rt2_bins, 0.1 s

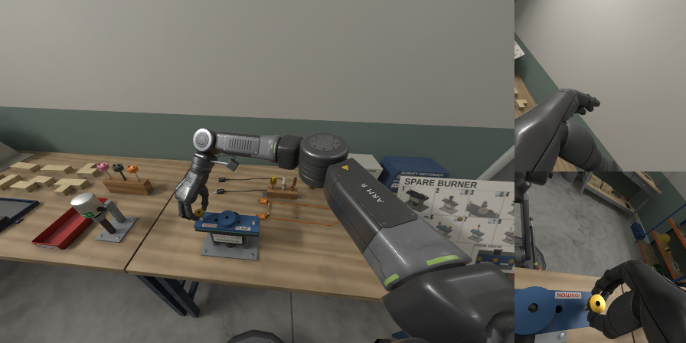R 457 66 993, 0 0 -100, -64 77 0, 21, tips 15 28 124, 24 64 125, 7 64 125, -10 43 56, -22 42 51. L 333 186 1447, 71 -70 -8, -70 -68 -19, 96, tips 15 12 123, 21 -106 124, 4 -106 125, -13 -107 122, -28 -104 102. Base. Head -15 38. Camera 84 -20 1430, 75 -21 -63, -26 -97 1

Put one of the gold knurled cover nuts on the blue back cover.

0 128 127 128 128 128 128 240 128 128 128 128 128 128 128 128 128 128 128 128 128 128 128 128 128 128 128 128 128 0 128 128 128 128 128 128 128 128 128 128 128 128 128 128 128 128 128 128 128 128
